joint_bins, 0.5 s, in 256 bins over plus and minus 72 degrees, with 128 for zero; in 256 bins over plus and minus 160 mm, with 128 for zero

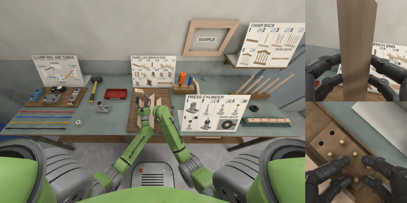R joints -26 -16 35 91 113 125 -68, 460 -119 51, 29 -29 -91, -71 -70 0, 16, tips 18 -16 146, 18 16 146, -18 16 146, -18 -16 147. L joints -31 -12 11 83 48 53 19, 577 78 179, 96 15 25, 12 -99 11, 37, tips 18 26 145, 18 -27 146, -18 -27 146, -18 26 146. Torso joints 757. Base. Head 0 54. Camera 105 0 774, 59 0 -81, 0 -100 0

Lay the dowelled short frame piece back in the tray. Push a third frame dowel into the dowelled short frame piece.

128 128 128 128 128 128 128 0 128 137 126 128 117 126 128 117 126 128 138 126 128 128 128 128 128 128 128 45 128 128 128 128 128 128 128 128 128 128 128 128 128 128 128 128 128 128
